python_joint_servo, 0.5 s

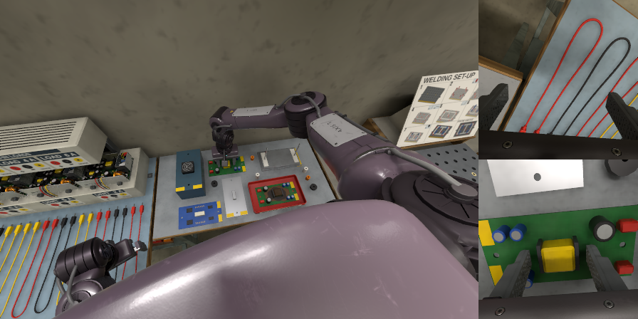R joints 70 18 -105 58 -62 -5 145, 537 -139 26, 0 0 -100, 25 97 0, 61. L joints -40 11 2 137 11 -92 5, 278 290 132, 10 15 -98, -18 97 13, 110. Torso joints 871. Base. Camera 118 -27 747, 49 -21 -85, -39 -92 0
right.servo_j([1.219, 0.322, -1.833, 1.005, -1.077, -0.090, 2.527])
right.gripper.move(0.061)
left.servo_j([-0.701, 0.197, 0.032, 2.395, 0.196, -1.599, 0.090])
left.gripper.move(0.110)
torso.move(0.871)
base.move(0.000, 0.000, 0.000)

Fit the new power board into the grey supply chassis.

right.servo_j([1.219, 0.321, -1.833, 1.004, -1.079, -0.089, 2.527])
right.gripper.move(0.035)
